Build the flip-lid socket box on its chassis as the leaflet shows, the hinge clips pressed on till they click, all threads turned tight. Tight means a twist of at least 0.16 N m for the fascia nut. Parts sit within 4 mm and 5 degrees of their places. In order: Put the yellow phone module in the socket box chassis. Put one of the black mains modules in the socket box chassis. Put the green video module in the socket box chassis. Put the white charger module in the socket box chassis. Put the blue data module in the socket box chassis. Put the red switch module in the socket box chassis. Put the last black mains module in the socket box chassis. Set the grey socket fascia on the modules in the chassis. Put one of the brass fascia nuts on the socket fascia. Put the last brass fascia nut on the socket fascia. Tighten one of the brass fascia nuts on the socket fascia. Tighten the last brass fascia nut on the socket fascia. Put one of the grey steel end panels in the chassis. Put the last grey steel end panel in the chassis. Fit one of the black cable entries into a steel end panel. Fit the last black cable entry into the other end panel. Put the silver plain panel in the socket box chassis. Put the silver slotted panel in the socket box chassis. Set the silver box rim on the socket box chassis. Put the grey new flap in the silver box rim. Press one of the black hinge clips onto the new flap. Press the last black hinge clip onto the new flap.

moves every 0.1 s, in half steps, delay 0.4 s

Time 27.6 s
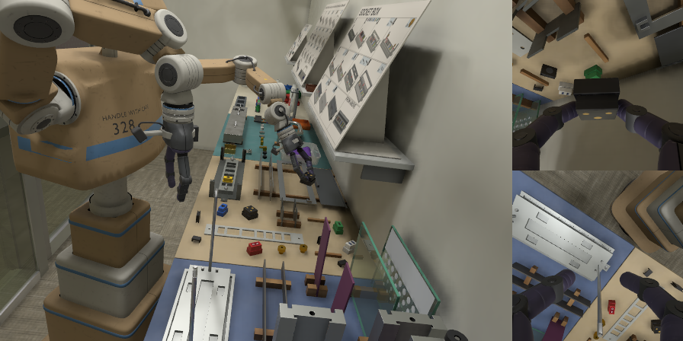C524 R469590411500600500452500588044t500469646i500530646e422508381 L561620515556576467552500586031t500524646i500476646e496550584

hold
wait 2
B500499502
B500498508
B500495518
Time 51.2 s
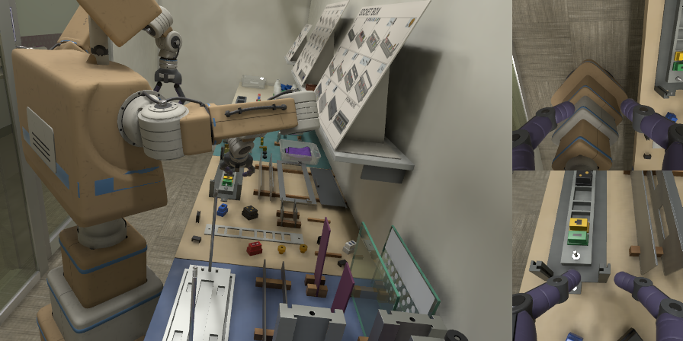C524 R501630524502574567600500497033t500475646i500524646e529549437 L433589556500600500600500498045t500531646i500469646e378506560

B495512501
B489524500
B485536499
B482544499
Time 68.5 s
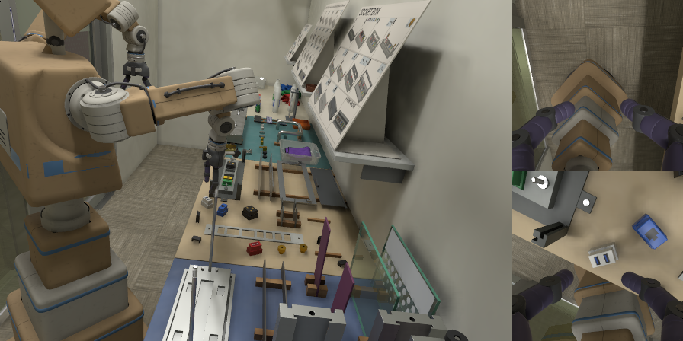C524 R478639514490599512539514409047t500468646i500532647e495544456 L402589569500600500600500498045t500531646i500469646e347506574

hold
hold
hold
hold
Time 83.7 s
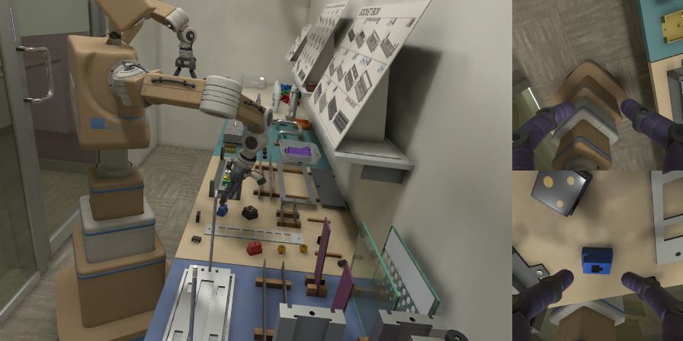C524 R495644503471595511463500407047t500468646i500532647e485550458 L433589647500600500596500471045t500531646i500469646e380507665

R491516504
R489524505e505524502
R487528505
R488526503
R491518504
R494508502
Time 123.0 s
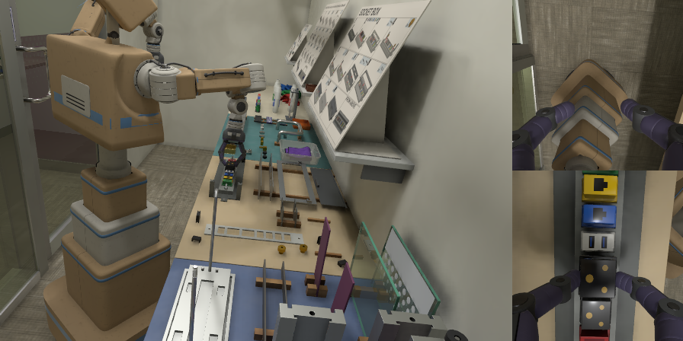C524 R493645581498598481400498504028t500478646i500522646e504552549 L394589658501600500600499509045t500531646i500469646e339507657

R506496472500506500500 B499500518
R505498474500506500500 B499500516
R505498474500506500500 B500500515
R504498477500506500500 B500500514
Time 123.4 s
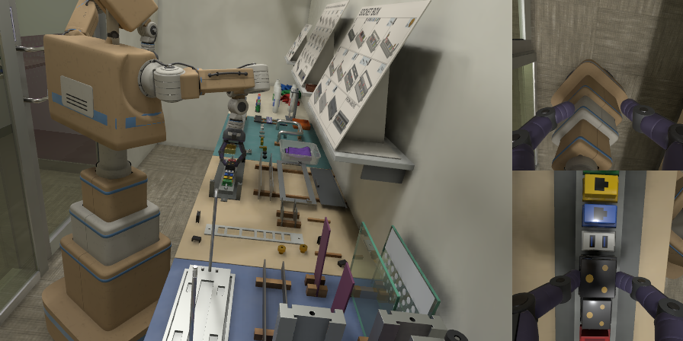C524 R494645581497598480400498504028t500478646i500522646e508552550 L388589659500600500599500515045t500531646i500469646e333507654

R503498481500506500500 B500500512
R502496484 B500500510
R503496486500502500500 B500500509
R502496488500502500500 B500500507
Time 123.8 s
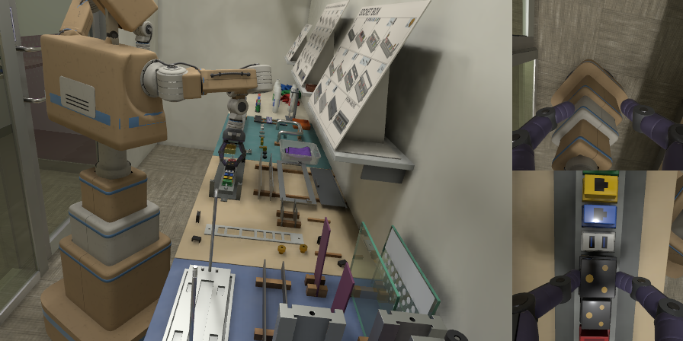C524 R493645581497598481400498504028t500478646i500522646e510552551 L382589659501600500598499520045t500531646i500469646e328507651

R501498491 B500500505
R500498494500502500500 B500500504
hold
R498496496
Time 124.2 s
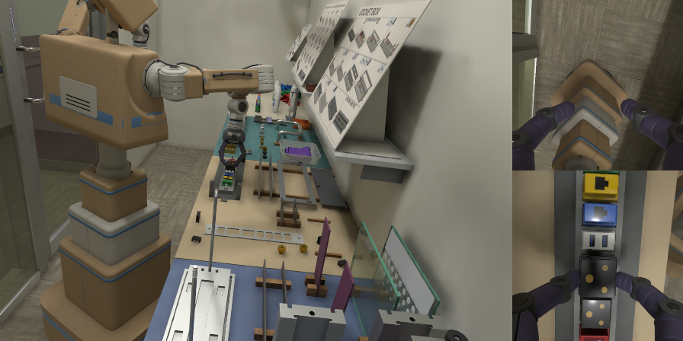C524 R493645581497598481400498504028t500478646i500522646e512552551 L379589659500600500597500522045t500531646i500469646e325507649

hold
hold
R499498503487500499500e482492540
R499500507476500499500
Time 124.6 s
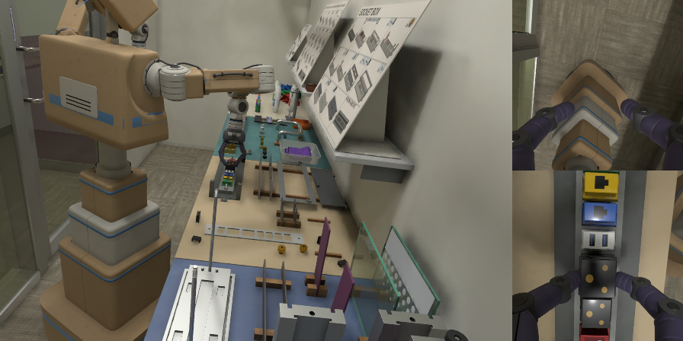C524 R493645582497598481400498504028t500478646i500522646e512552552 L379589659500600500597500523045t500531646i500469646e324507649

R497498508482500499500
Re487498520
hold
hold
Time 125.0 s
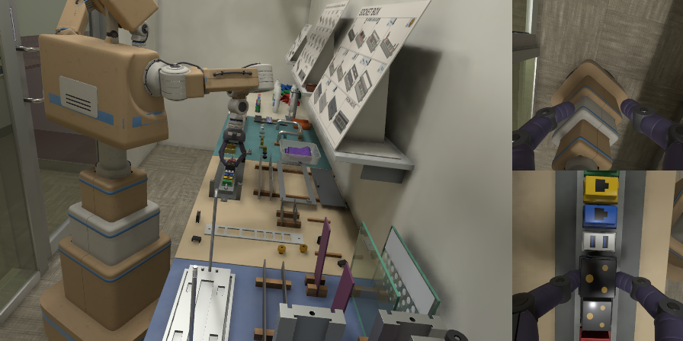C524 R494645582498597475400498504028t500478646i500522646e511552554 L379589659500600500597500523045t500531646i500469646e324506649

R498504496
R498514496e497500508
R498516496e494496511
R499512498
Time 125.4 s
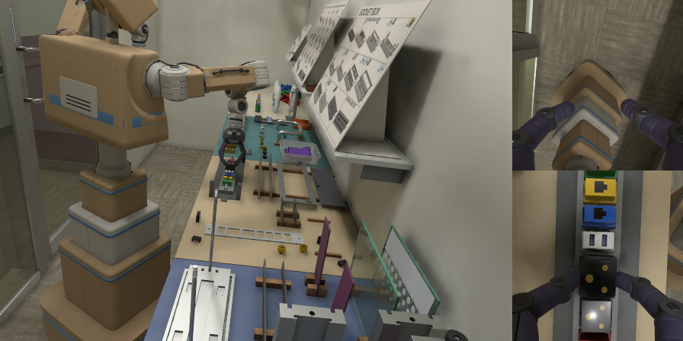C524 R493645582498595469400499504028t500478646i500522646e508551560 L378589659500600500597500523045t500531646i500469646e324507649

R499514498
R498516496
R499512492
R498508490
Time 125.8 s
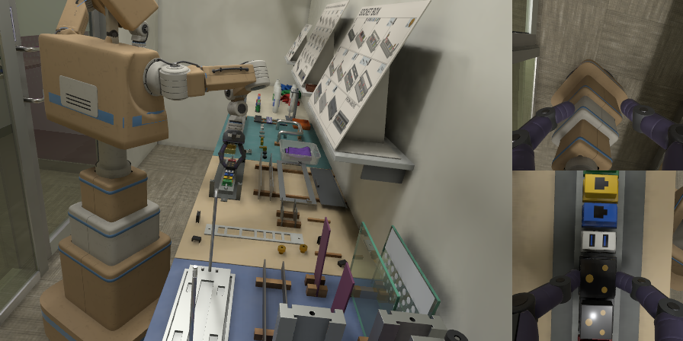C524 R493648582498595470400499504028t500477646i500522646e507551561 L379589659500600500597500523045t500531646i500469646e324506649

hold
hold
R500498494
R500490494502500499500
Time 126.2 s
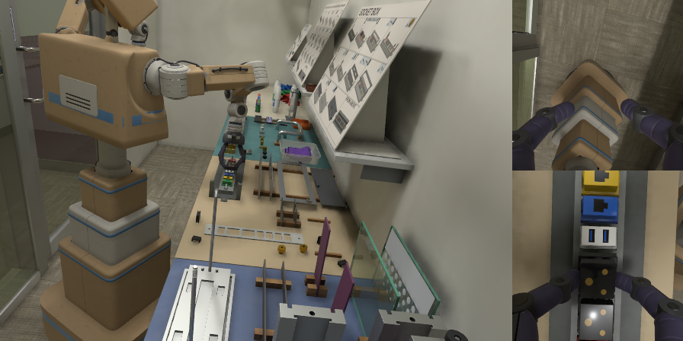C524 R493650583498595470400499504028t500477646i500522646e507552562 L378589659500600500597499523045t500531646i500469646e324506649

R499486492511500500500
R499484492522500500500
R500488489535498501500
R497492488539498501500
R497494493526500500500
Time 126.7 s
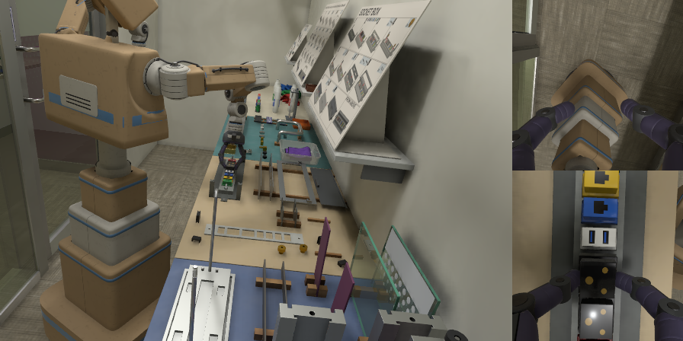C524 R493649582498596471400499504028t500477646i500522646e507551561 L379589659500600500597500523045t500531646i500469646e324506649

R498494496
hold
hold
hold
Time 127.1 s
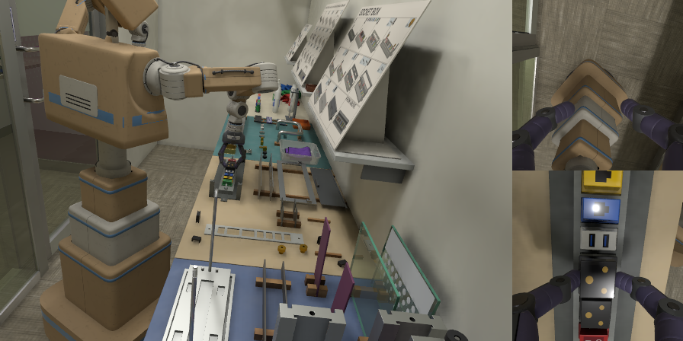C524 R493647581498600494400498503028t500477646i500522646e514550546 L379589659500600500597500523045t500531646i500469646e324506649

hold
R497498499
R496498502
hold
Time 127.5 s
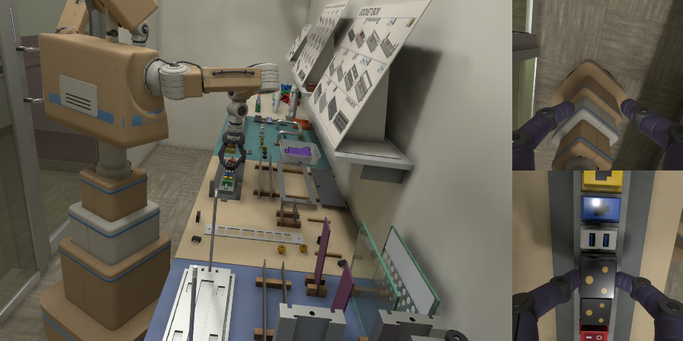C524 R493647581498600495400498503028t500477646i500522646e515550543 L379589659500600500597500523045t500531646i500469646e324506649

hold
hold
R499500498496500500500
R497502499491502499500
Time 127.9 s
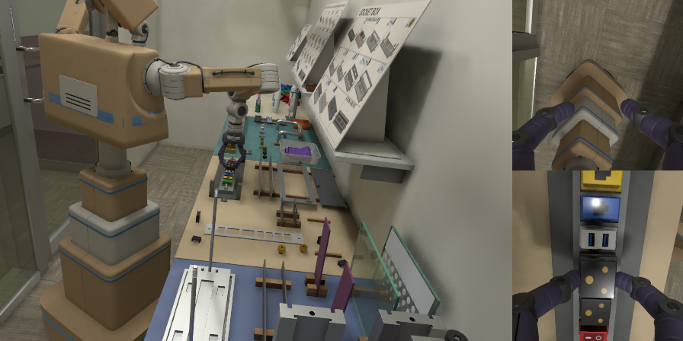C524 R493647581498600495400498503028t500477646i500522646e515550544 L379589659500600500597500523045t500531646i500469646e324506649

R499506503485502500500
R498508505478500500500
R497512503483500500500
R497514503494500500500
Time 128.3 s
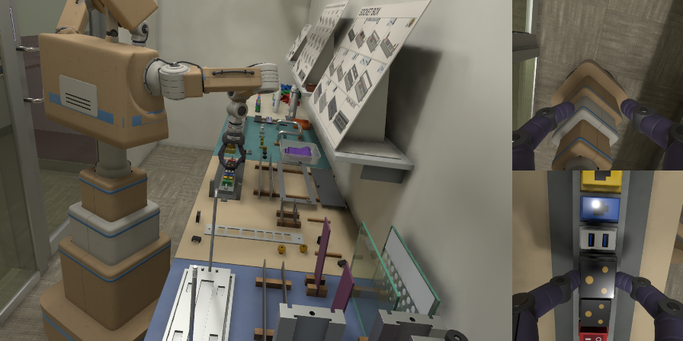C524 R493647581498600493400498503028t500477646i500522646e515550544 L379589659500600500597500523045t500531646i500469646e324506649

R497508499497500499500
hold
R497498499
hold
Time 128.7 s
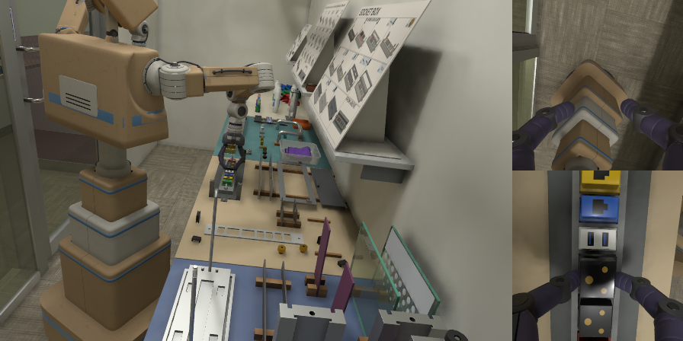C524 R493650582497598481400498504028t500477646i500522646e512551553 L379589659500600500597500523045t500531646i500469646e324506649

Rt500512496i500483494
Rt500504499i500494499
Rt500499500i500501500
Rt500497500i500503500
Rt500495500i500505500
Rt500494500i500507500
R499498498t500494500
Rt500497500
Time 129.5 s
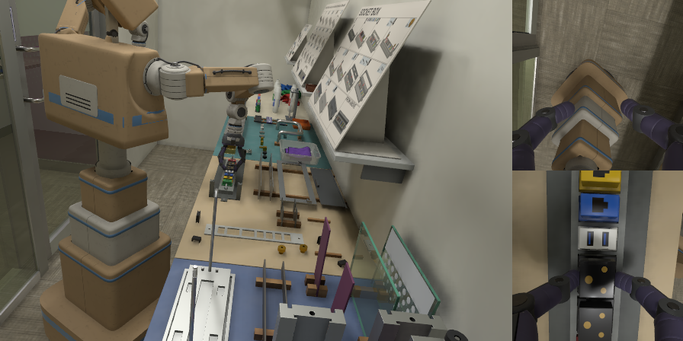C524 R493651582498598481400498504030t500476646i500522646e511552555 L379589659500600500597500523045t500531646i500469646e324506649

R499496498i500501500
R499484498t500501500
R498470501
R498464501
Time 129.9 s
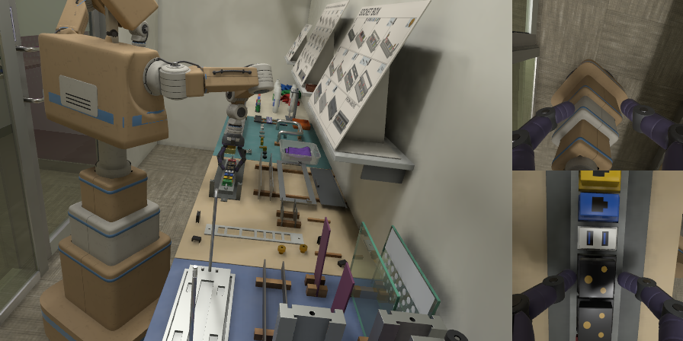C524 R493651582498598481400498504042t500470646i500529646e511552555 L379589659500600500597500523045t500531646i500469646e324506649

R498468501
R500478500
hold
hold
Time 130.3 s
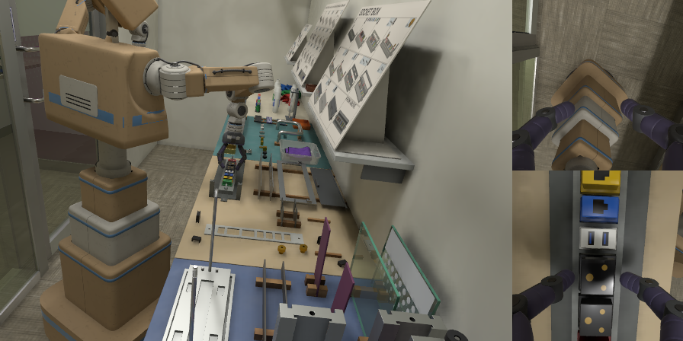C524 R493648582498598481400498504044t500469646i500530646e511550554 L379589659500600500597500523045t500531646i500469646e324506649

hold
Rt500498501i500502501
Rt500487503i500513503
Rt500472503i500528503
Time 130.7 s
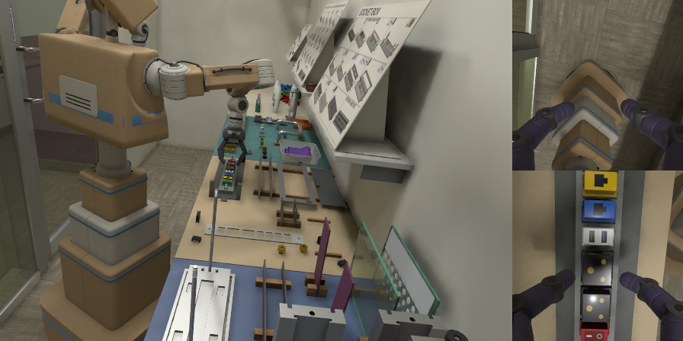C524 R493644583498598481400498504044t500469646i500530646e511548553 L379589659500600500597500523045t500531646i500469646e324506649

Rt500466501i500534501
Rt500471498i500533497
hold
Rt500489497
hold
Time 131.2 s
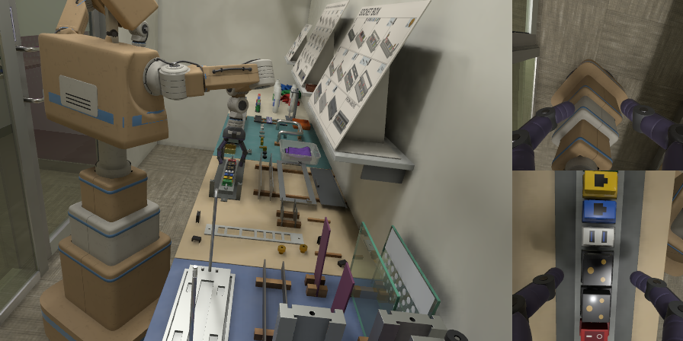C524 R493644582498598481400498504080t500451650i500547650e511548553 L379589659500600500597500523045t500531646i500469646e324506649

Rt500497499
R502492495501494502500t500512500i500488500
R509484490502486504500
R517476484504472505500t500511500i500489500
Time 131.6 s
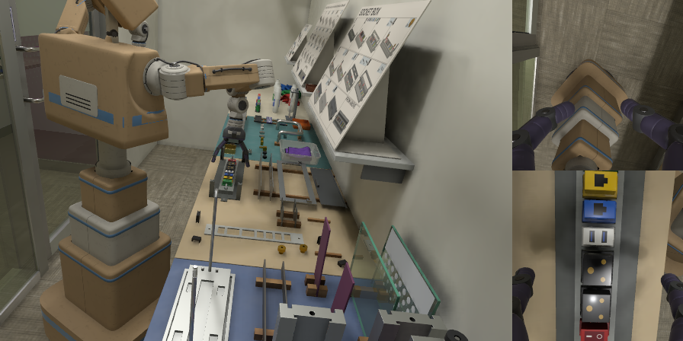C524 R493644582498598481400498504126t500426647i500573647e511548553 L379589659500600500597500523045t500531646i500469646e324506649

R525472481505456507500t500508499i500490499e508474471
R527472481506442509500t500506500i500489500
R523474482506438509500t500506500i500489500
R520476481506438509500t500506500i500488500
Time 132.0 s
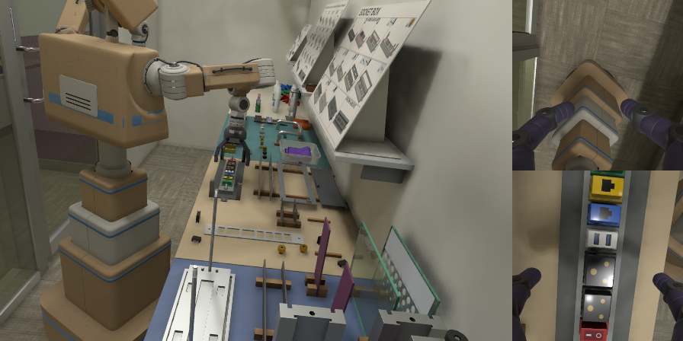C524 R495642581497598481400496497110t500436647i500563647e512547552 L379589659500600500597500523045t500531646i500469646e324506649

R521476483506438509500t500507499i500489496
R521476483506436509500t500507499i500489492
R521476483505436507500t500508500i500493494
R521478483505436507500t500508498i500495493e502486473
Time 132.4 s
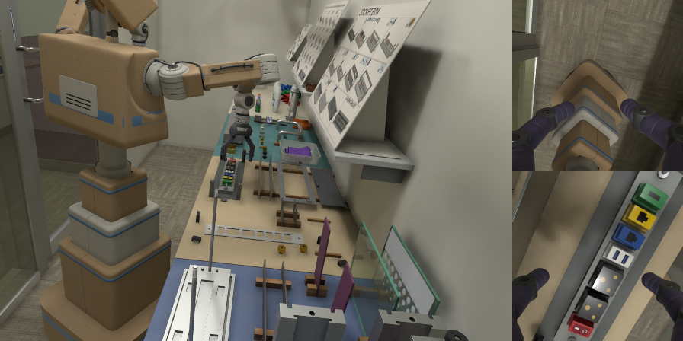C524 R500637578498599485410492457091t500443647i500551647e514542544 L379589659500600500597500523045t500531646i500469646e324506649

R521478483504436505500t500508495i500497495e500482474
R521478483506436504500t500508491
R523476482506436504500t500505494
R526478479504436505500t500504496i500499500
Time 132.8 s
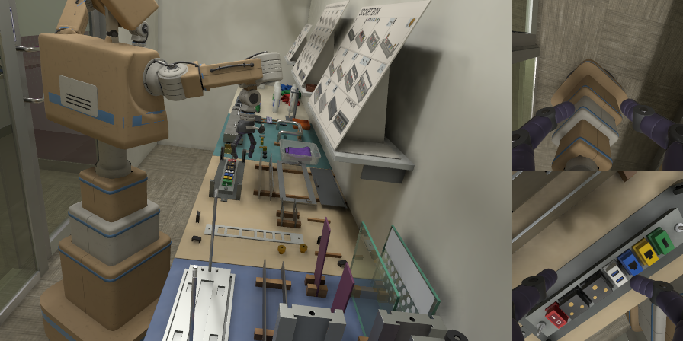C524 R505633575498599489440490421069t500453646i500539640e515540536 L379589659500600500597500523045t500531646i500469646e324506649

R528480478503438503500t500502502i500494499
R526486479503448503500t500499501i500501500
R523498482503464501500t500501499i500500499
R516504487502480499500t500500497i500503500
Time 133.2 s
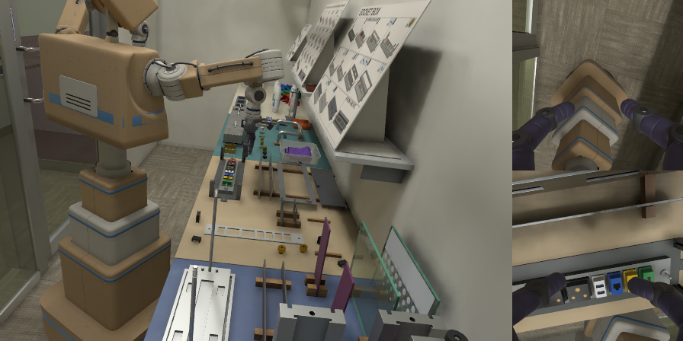C524 R510628571499600493483492402057t500462638i500536636e516537529 L379589659500600500597500523045t500531646i500469646e324506649

R506502493t500501497
R499498498500498500500t500500498
hold
hold
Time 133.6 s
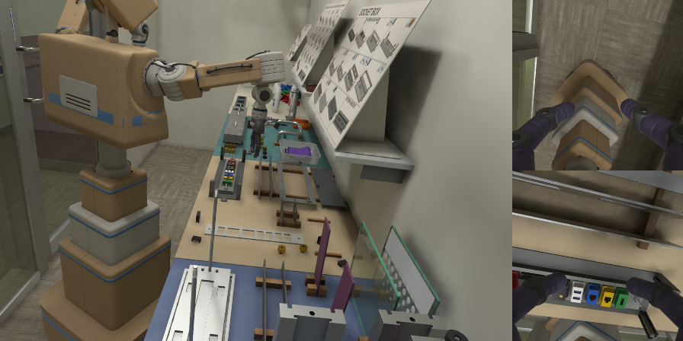C524 R516627567499600495515495401055t500463638i500535635e516538522 L379589659500600500597500523045t500531646i500469646e324506649

B501500498
B502500490
B505499478
B508499466
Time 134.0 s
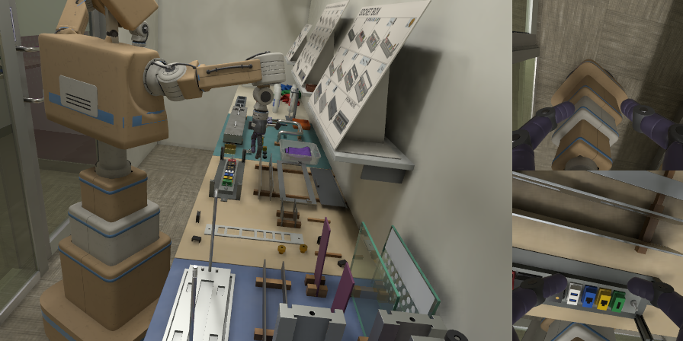C524 R517628567499600495517495402055t500464635i500536635e516538521 L379589659500600500597500523045t500531646i500469646e324506649

B510499456
R499498498 B513498446
B515497437
B516497429
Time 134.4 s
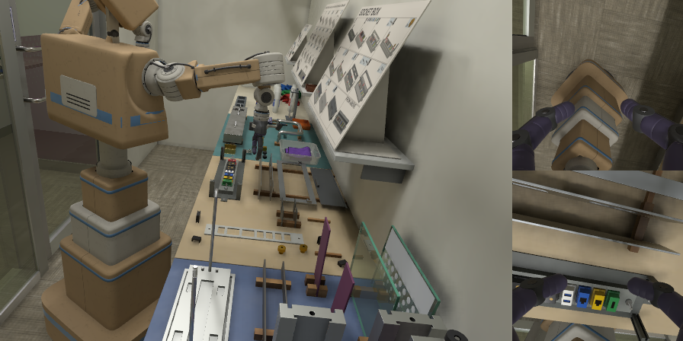C524 R518627562499600495513495401055t500464635i500536635e516538518 L384589660501600500598499519045t500531646i500469646e328506652

B517497425
B519497422
B519497419
B519497418
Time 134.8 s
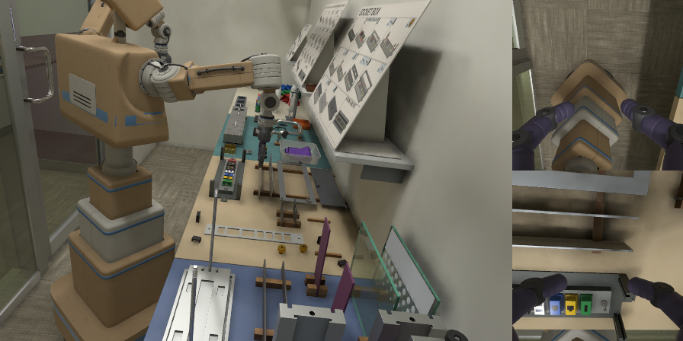C524 R521628544498600495496495400055t500464635i500536635e512539501 L406589662500600500600500502045t500531646i500469646e347506663

B518497420
B518497424
B517497430
B514497438
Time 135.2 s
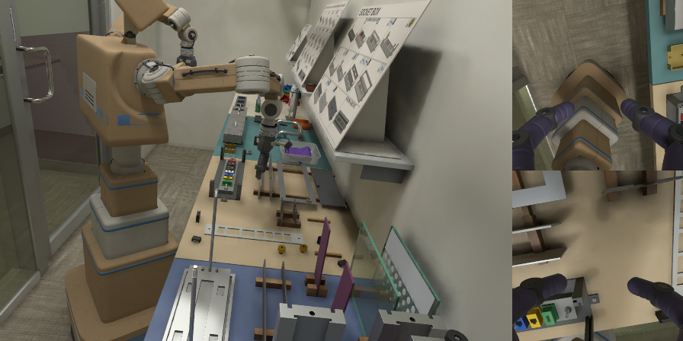C524 R521628518497600496474495404055t500464635i500536635e502539479 L435589660500600500598500479045t500531646i500469646e378506674

B512498446
B511498455
B508499467
B505499478
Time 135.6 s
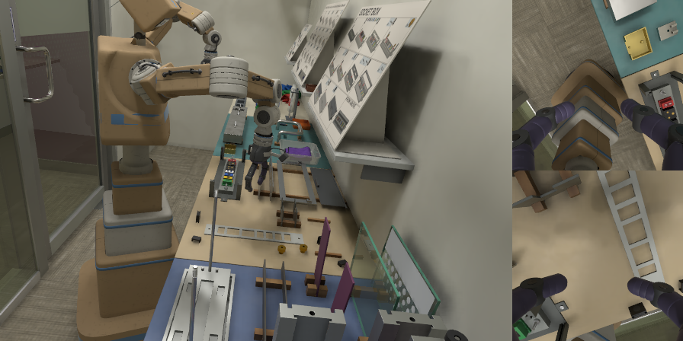C524 R515628494496600497454495412055t500464635i500536635e488539460 L462589651500600500591500459045t500531646i500469646e409506677

B502500490
hold
hold
hold
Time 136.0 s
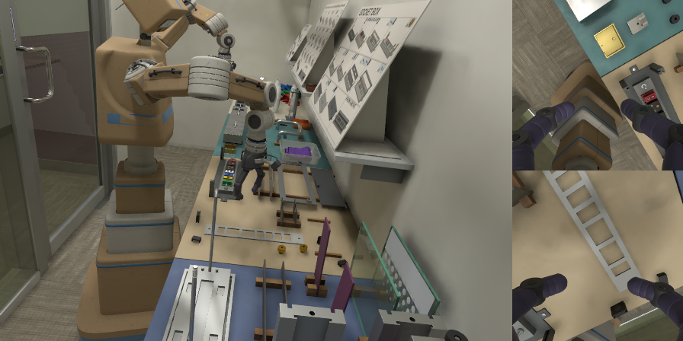C524 R509628482496600497443495418055t500464635i500536635e477539450 L475589644500600500586500448045t500531646i500469646e429506676

hold
hold
hold
R506510498500492500500
